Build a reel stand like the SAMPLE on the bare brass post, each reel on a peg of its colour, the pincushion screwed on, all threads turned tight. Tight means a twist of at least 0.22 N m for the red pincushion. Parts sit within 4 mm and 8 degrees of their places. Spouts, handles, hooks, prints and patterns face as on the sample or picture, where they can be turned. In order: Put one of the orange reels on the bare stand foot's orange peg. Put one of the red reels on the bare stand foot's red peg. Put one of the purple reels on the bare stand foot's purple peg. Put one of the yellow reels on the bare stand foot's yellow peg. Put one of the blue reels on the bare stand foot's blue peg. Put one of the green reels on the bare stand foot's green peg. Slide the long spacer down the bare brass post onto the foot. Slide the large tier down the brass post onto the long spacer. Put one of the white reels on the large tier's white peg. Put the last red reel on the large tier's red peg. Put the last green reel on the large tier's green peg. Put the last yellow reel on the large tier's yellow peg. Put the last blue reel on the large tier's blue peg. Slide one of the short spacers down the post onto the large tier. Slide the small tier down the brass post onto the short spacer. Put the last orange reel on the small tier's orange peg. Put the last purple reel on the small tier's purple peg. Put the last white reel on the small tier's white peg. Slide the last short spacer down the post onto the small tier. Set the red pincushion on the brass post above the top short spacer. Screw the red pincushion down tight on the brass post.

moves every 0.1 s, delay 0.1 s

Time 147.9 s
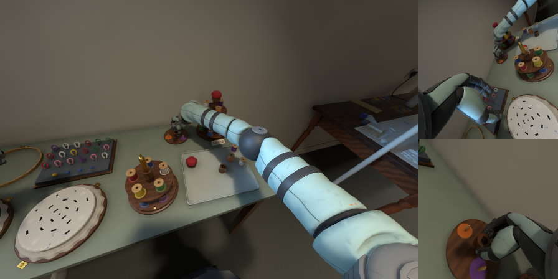C546 R470618378489599492443500582027t513518604i520558605m505558605e539561311 L404557280501600500474500404039t512487604i520435605m505435605e378521187 E480531

Rt500502500i499499500m500499500
Rt501511498i499497499m500497498
Rt502519495i499494498m500494497
Rt502520495i499492498m500492497
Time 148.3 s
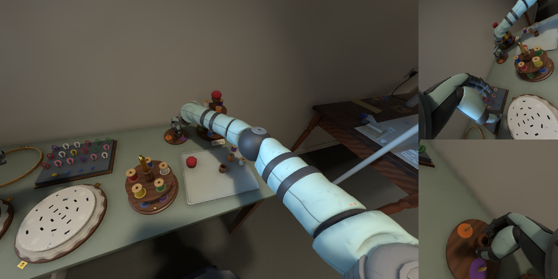C546 R469619378489599492443500582023t513520604i520556605m505556605e539562311 L404557280501600500474500404039t512487604i520435605m505435605e377521187 E480531

Rt501520495i498490497m500491497
Rt501519495i498489497
R502498498
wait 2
R502494496500497500500
R501490493500494500500
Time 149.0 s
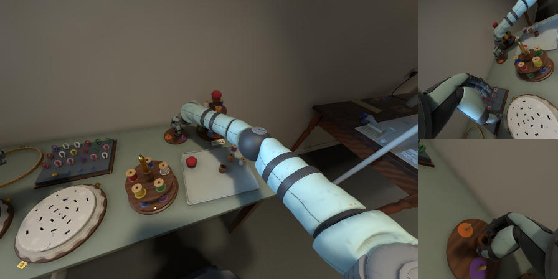C546 R470618378489599492442500582022t513521604i520556605m505556605e540561311 L404557280501600500474500404039t512487604i520435605m505435605e377521187 E480531

R500482486500489500500e511492504
R499474479500485501500e518489506
R498469471500483501500
R498465466499481500500
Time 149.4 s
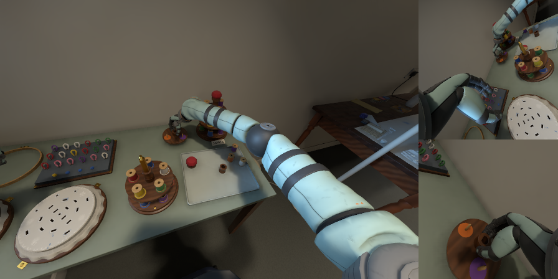C546 R469612373490599491431500572022t513521604i520556605m505556605e546558313 L404557280501600500474500404039t512487604i520435605m505435605e378521187 E480531

R497463465499481500500
R496462465499481500500
R496462465499481500500
R497462466499481500500
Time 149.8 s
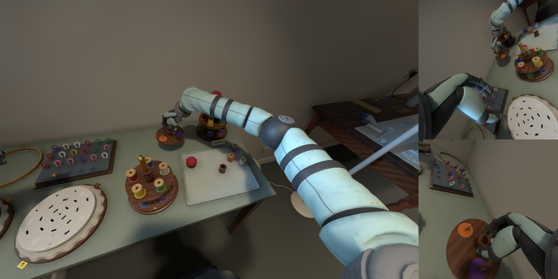C546 R467595357494599488412500547022t513521604i520556605m505556605e555551315 L404557280501600500474500404039t512487604i520435605m505435605e377521187 E480531

R497461467500481500500
R496461466500481500500
R497462466499481500500
R497463465499481501500e494483501
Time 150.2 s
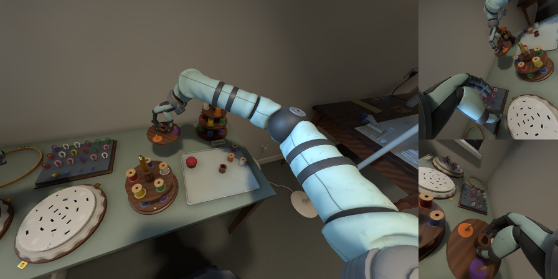C546 R466581344497599488403500524022t513521604i520556605m505556605e556547315 L404557280501600500474500404039t512487604i520435605m505435605e377521187 E480531

R496465463499481500500
R496469460499481500500
R495476456499480500500
R495484454499481500500
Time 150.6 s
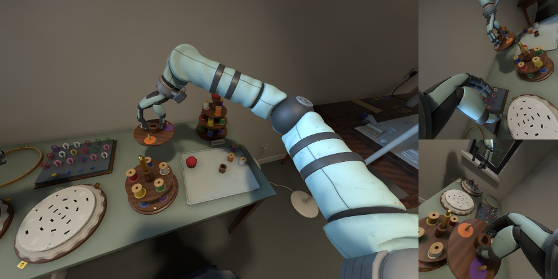C546 R464566326501599487400500492022t513521604i520556605m505556605e554539315 L404557280501600500474500404039t512487604i520435605m505435605e377521187 E480531

R495493454499482500500
R496499458499483500500
R498502471500487500500
R499501485500491500500
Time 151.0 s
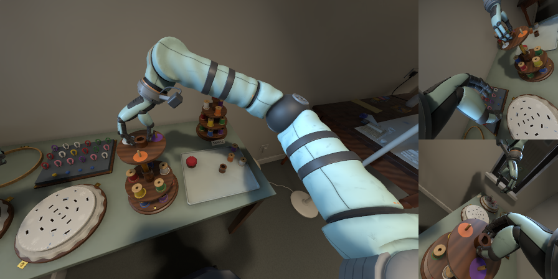C546 R462564309505599487405500468022t513521604i520556605m505556605e551539315 L404557280501600500474500404039t512487604i520435605m505435605e377521187 E480531

R500500493
R501499497499499501500
hold
hold
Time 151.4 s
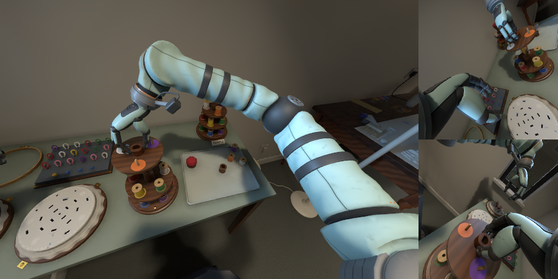C546 R461565305505599487408500461022t513521604i520556605m505556605e550540315 L404557280501600500474500404039t512487604i520435605m505435605e378521187 E480531

hold
hold
R501499500
R501499501
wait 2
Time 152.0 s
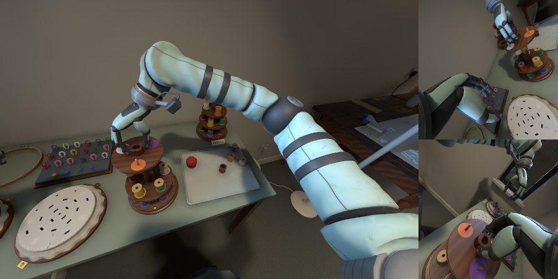C546 R461565305505599487408500461022t513521604i520556605m505556605e550541315 L404557280501600500474500404039t512487604i520435605m505435605e377521187 E480531

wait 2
R502500499501499500500
R502501499501498500500
R501501500501498501500
R501501500
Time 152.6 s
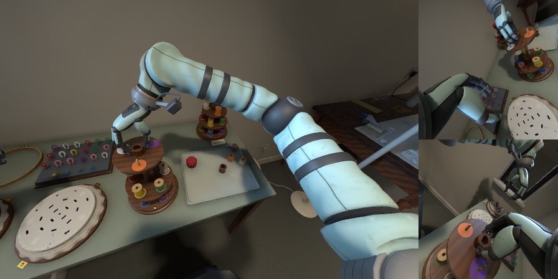C546 R461566305505599488409500459022t513521604i520556605m505556605e549541315 L404557280501600500474500404039t512487604i520435605m505435605e377521187 E480531

R502502499
R502503499
R501504499
R501504499
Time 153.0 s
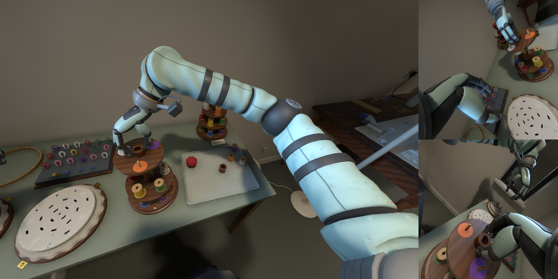C546 R461567306505599488409500459022t513521604i520556605m505556605e550542315 L404557280501600500474500404039t512487604i520435605m505435605e377521187 E480531

R501504499
R502504499
R502504499
R501503500
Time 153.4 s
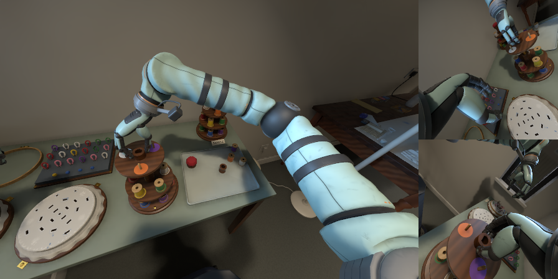C546 R461570305505599488409500459022t513521604i520556605m505556605e550544315 L404557280501600500474500404039t512487604i520435605m505435605e377521187 E480531

R501503500
R501504499
R502504499
R502502499
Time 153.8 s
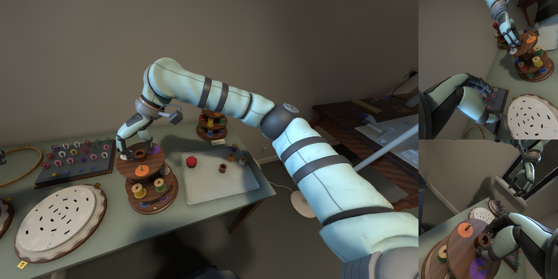C546 R461572306505599488409500459022t513521604i520556605m505556605e550545315 L404557280501600500474500404039t512487604i520435605m505435605e377521187 E480531

hold
hold
R501507499
R501517499
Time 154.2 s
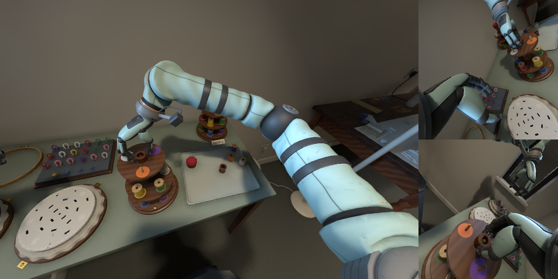C546 R461573305505599488409500459022t513521604i520556605m505556605e550546315 L404557280501600500474500404039t512487604i520435605m505435605e378521187 E480531

R502523500
R502525500t501515496i499492498m499494498
R501517499t500505499i500497499m500498499
R502507499t500499500i500501500m500501500
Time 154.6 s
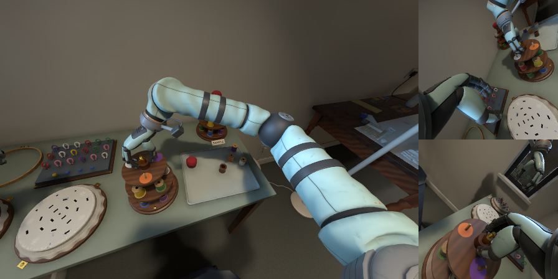C546 R461584306505599488409500459023t513521604i520556605m505556605e551553314 L404557280501600500474500404039t512487604i520435605m505435605e378521187 E480531

R502501499t500499500
Rt500498500i499502500m500501500
Rt500498500i500502500m500502500
Rt500495500i500506500m500506500
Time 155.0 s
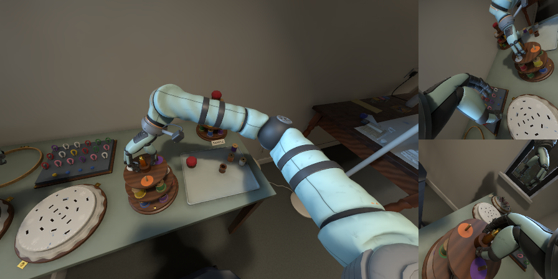C546 R461586306505599488409499459027t512518604i520559605m505558605e551554314 L404557280501600500474500404039t512487604i520435605m505435605e377521187 E480531

Rt500495500i500506500m500507500
hold
hold
R501492500
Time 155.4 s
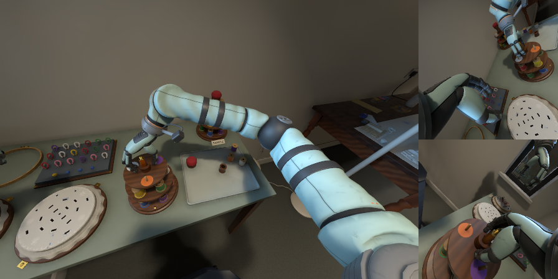C546 R461586306505599488409499459038t512514604i520565605m505565605e551554314 L404557280501600500474500404039t512487604i520435605m505435605e377521187 E480531

R500485501
R500477502501501500500
R500470504
R502465509501501501500
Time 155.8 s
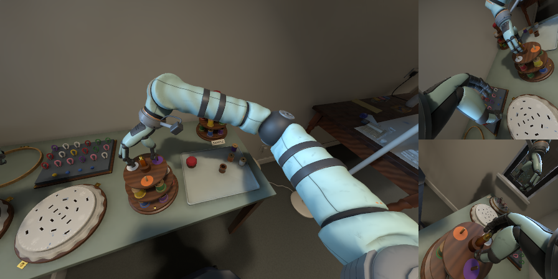C546 R461576307505599489409500459039t512513604i520565605m505565605e550548315 L404557280501600500474500404039t512487604i520435605m505435605e377521187 E480531

R506465513501502501500
R516478516501503500500
R525494518501503500500
R535508519502503501500
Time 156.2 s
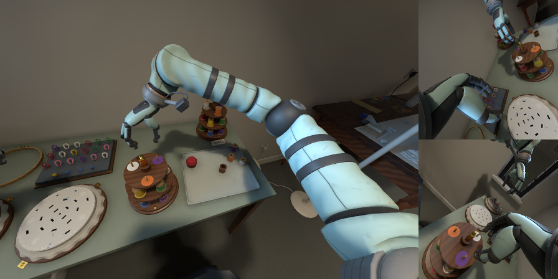C546 R467568314504599491407500463039t512513604i520565605m505565605e555543315 L404557280501600500474500404039t512487604i520435605m505435605e378521187 E480531

R542517520502503501500
R545522518502503500500
R545524516502504500500e541512493
R544525515503504500500
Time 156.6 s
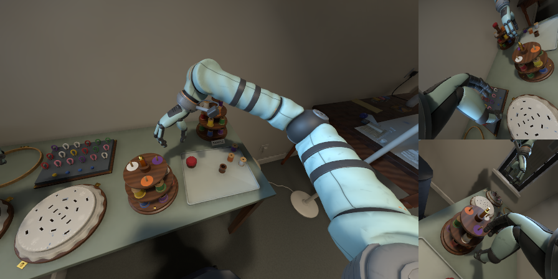C546 R485577323502600494405500468039t512513604i520565605m505565605e574549313 L404557280501600500474500404039t512487604i520435605m505435605e377521187 E480531

R544525515503504500500
R544525516502504500500
R544525516501503500500
R543524516502503500500
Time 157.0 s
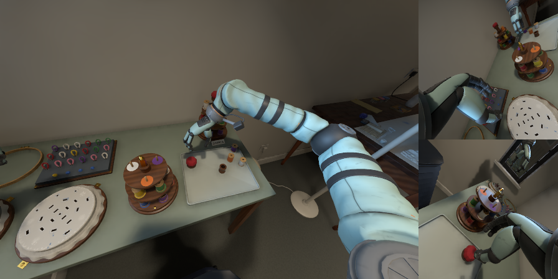C545 R502588330501600497404500473039t512513604i520565605m505565605e587553309 L404557280501600500474500404039t512487604i520435605m505435605e377521187 E480531

R543524516502503500500
R543524515501502500500
R543525516501502500500
R542524517
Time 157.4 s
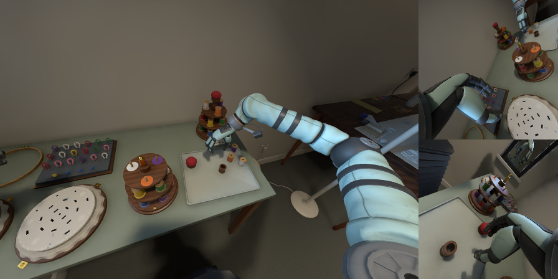C545 R523601338500600499403500477039t512513604i520565605m505565605e602558300 L404557280501600500474500404039t512487604i520435605m505435605e377521187 E480531

R538522515501501499500
R527516511501501499500
R516509506
R507503502
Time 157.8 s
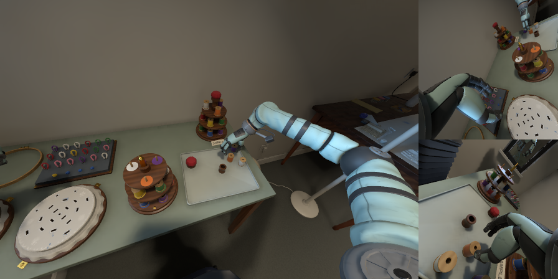C546 R536609343500600500402500479039t512513604i520565605m505565605e606560297 L404557280501600500474500404039t512487604i520435605m505435605e377521187 E480531

R502500500
hold
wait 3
R499498499
hold
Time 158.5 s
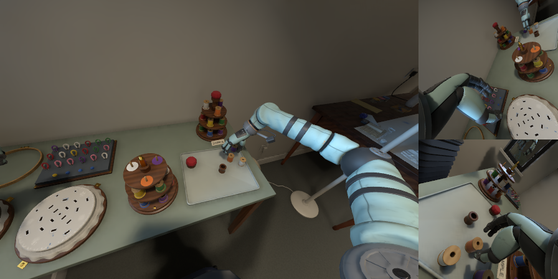C546 R536609344501600500402501479039t512513604i520565605m505565605e606560297 L404557280501600500474500404039t512487604i520435605m505435605e377521187 E480531

hold
hold
R500505499
R499512498t500503500i500497500m500497500
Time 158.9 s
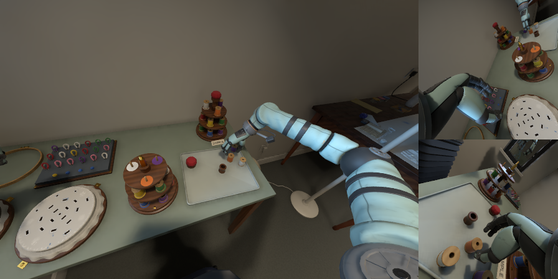C546 R536609344501600500402501479039t512513604i520565605m505565605e606560297 L404557280501600500474500404039t512487604i520435605m505435605e377521187 E480531

R499515498t500505500i500495500m500495500
R500514499501501501500t500505500i500495500m500495500
R501510499t500505500i500494500m500495500
R501506499500500500500t500504500i500494500m500495500
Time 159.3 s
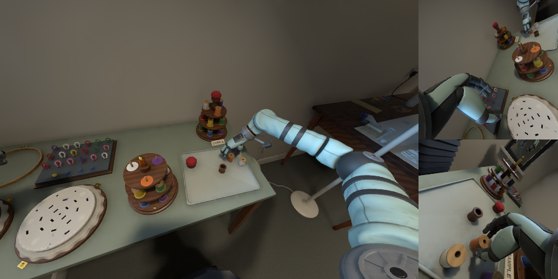C546 R536616344500600500402500479028t512518604i520559606m505560605e605564296 L404557280501600500474500404039t512487604i520435605m505435605e377521187 E480531

Rt500504500i500494500m500495500
Rt500504500i500494500m500495500
R500499499t500499500i500496500m500495500
R500499499t501505499i499497499m500498499
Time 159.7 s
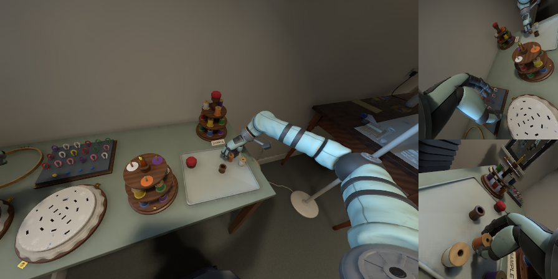C545 R536617344500600500402500479022t512520605i520554606m505555606e605565296 L404557280501600500474500404039t512487604i520435605m505435605e377521187 E480531

Rt501513497i499496498m500496498
Rt502519495i499494498m500495497
R500498499t501517495m500494497
R499494498i499491497m500492497
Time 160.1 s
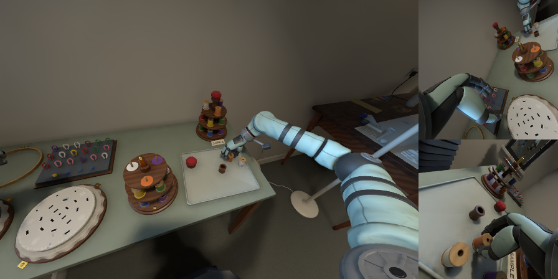C546 R536617344500600500402500479019t513522604i520554605m505555605e605565296 L404557280501600500474500404039t512487604i520435605m505435605e377521187 E480531

R496489496
R487480490t501515496
R478472484
R471467479e496485507
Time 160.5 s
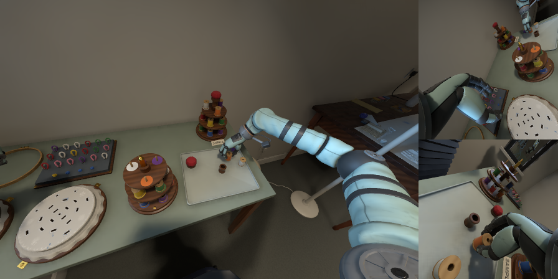C546 R530610340500600500402500479019t513522604i521553605m505555605e605561297 L404557280501600500474500404039t512487604i520435605m505435605e377521187 E480531

R467465476e492484510
R466466474
R465466473
R464468473
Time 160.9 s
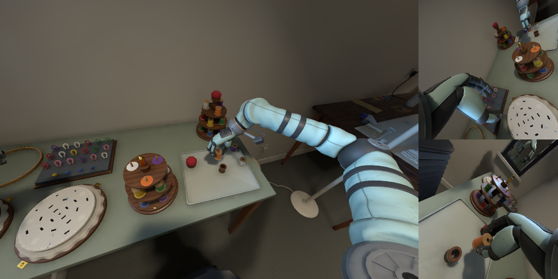C546 R515595329501600501402501479019t513522604i521553605m505555605e601554301 L404557280501600500474500404039t512487604i520435605m505435605e377521187 E480531

R463470472
R462472472
R461475472
R459479471
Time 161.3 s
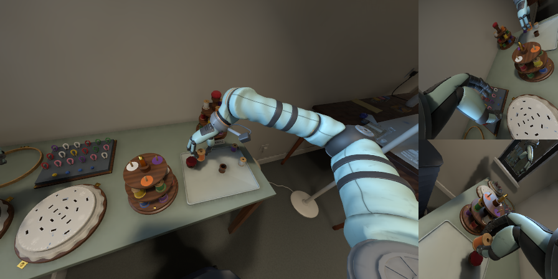C546 R498583316501600500402501479019t513522604i521553605m505555605e590550308 L404557280501600500474500404039t512487604i520435605m505435605e377521187 E480531

R458481471
R457485471
R456488471
R457491472
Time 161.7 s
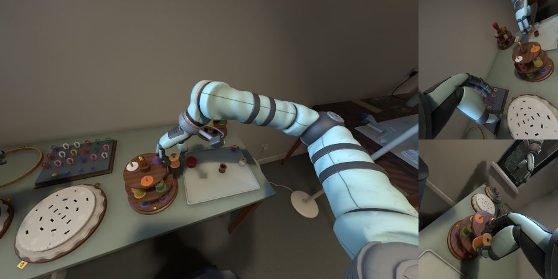C546 R481577305501600500402501479019t513522604i521553605m505555605e577547313 L404557280501600500474500404039t512487604i520435605m505435605e377521187 E480531

R460494475
R472497482
R484499490
R494499495
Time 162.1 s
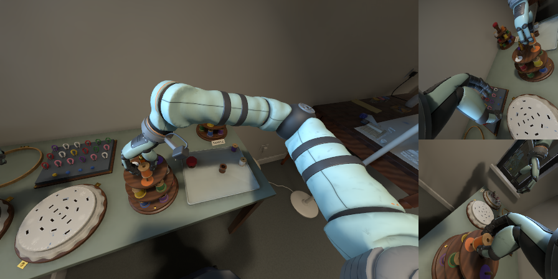C546 R466576296501600500402501479019t513522604i521553605m505555605e560545315 L404557280501600500474500404039t512487604i520435605m505435605e378521187 E480531

hold
R502499500
hold
hold
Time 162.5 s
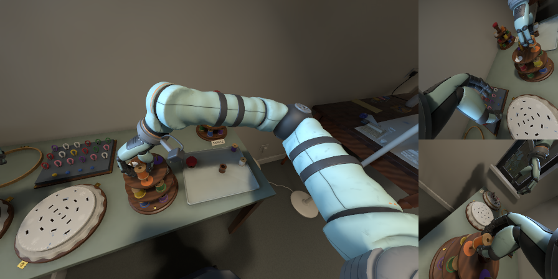C546 R465576295500600500402500479019t513522604i521553605m505555605e558545315 L404557280501600500474500404039t512487604i520435605m505435605e377521187 E480531

hold
R502499500
R503499500
hold
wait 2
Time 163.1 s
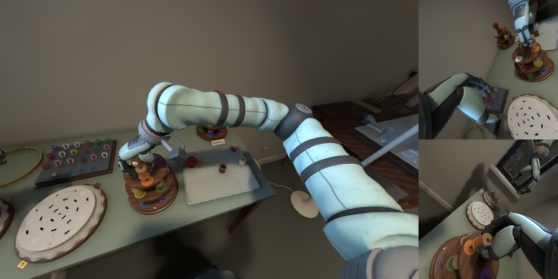C546 R465576296500600500402500479019t513522604i521553605m505555605e558545315 L404557280501600500474500404039t512487604i520435605m505435605e377521187 E480531

R502499499
R503500499
R504501499
R503503499
R502504499
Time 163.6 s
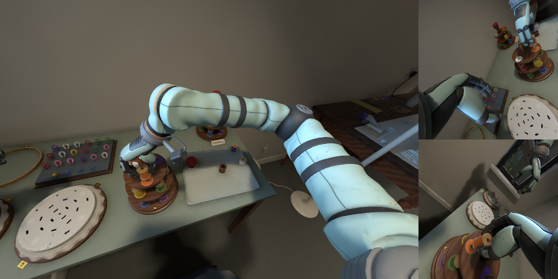C546 R466577296500600500402500479019t513522604i521553605m505555605e559545315 L404557280501600500474500404039t512487604i520435605m505435605e377521187 E480531

R501504499
R501504499
R501506500
R501498500
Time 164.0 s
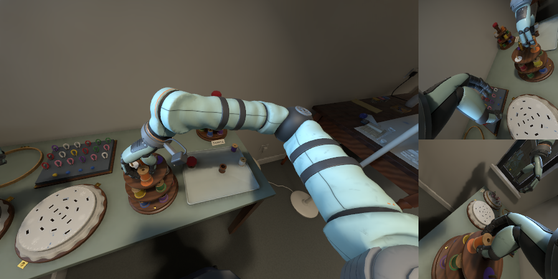C545 R466579296500600500402500479019t513522604i521553605m505555605e559547316 L404557280501600500474500404039t512487604i520435605m505435605e377521187 E480531

Rt502517495i498493498
hold
hold
hold
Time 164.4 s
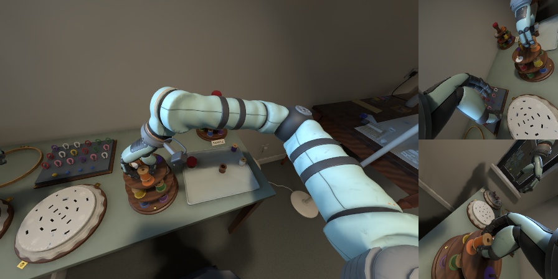C546 R466578295500600500402500479019t513522604i520553605m505555605e559546315 L404557280501600500474500404039t512487604i520435605m505435605e377521187 E480531

hold
R501497500
R501495499
R501494499
R502494499
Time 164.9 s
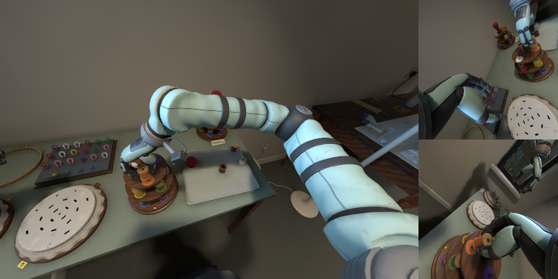C546 R466577295500600500402500479019t513522604i520553605m505555605e559546315 L404557280501600500474500404039t512487604i520435605m505435605e377521187 E480531

R502495499
hold
hold
hold
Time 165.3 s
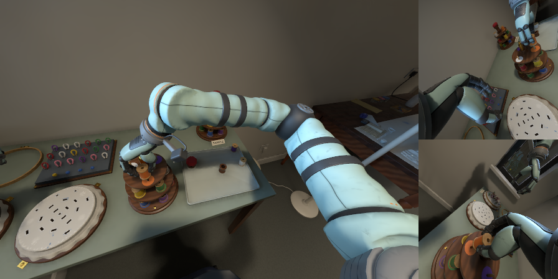C546 R466576295500600500402500479019t513522604i520553605m505555605e559545315 L404557280501600500474500404039t512487604i520435605m505435605e377521187 E480531

R501499499501499501500
R501500499503499501500
R501500499504500501500
R500500499505500501500
R501501499504500501500
